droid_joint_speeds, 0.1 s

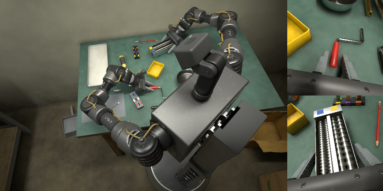R joints 70 61 -84 72 -53 36 -148, 563 -407 25, 20 70 -69, 96 -27 0, 96. L joints 68 8 -83 85 -66 17 -146, 397 -88 19, -47 -55 -69, -76 65 0, 32. Torso joints 731. Base. Camera -71 366 1059, 38 -32 -87, -70 -71 -5

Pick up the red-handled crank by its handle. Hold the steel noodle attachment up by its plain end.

[0.00, 0.00, 0.00, 0.01, 0.00, -0.01, 0.01, 0.49, 0.00, 0.00, 0.00, 0.00, 0.00, 0.00, 0.00, 1.00, 0.000, 0.000, 0.000, 0.00]
